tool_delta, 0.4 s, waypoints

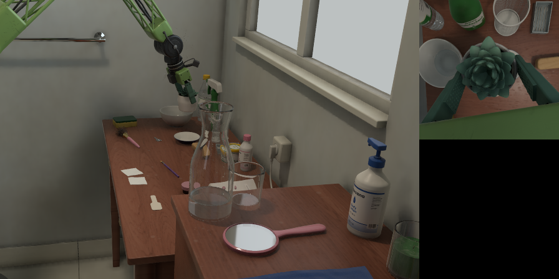R -58 570 1946, 33 92 20, 52 0 -85, 81. Base. Camera 745, 2 36 93, 100 -6 0

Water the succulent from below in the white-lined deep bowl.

R500500499500500500491 B536489582
